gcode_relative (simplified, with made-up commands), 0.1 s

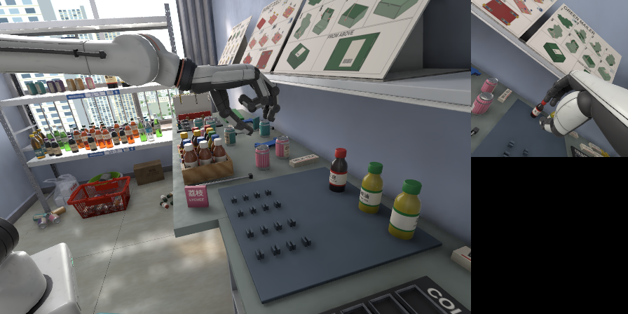R 678 -258 1076, 45 -17 -87, 81 -32 48, 41, tips 21 35 176, 33 97 178, 8 97 178, -14 57 94, -30 55 84. Base. Camera 291 -667 1219, 55 74 -39, 78 -63 -8

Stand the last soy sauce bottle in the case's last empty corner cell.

G91 G1 X7.2 Y-20.0 Z-10.6 A-0.3 B-0.2 C0.6 S40.7
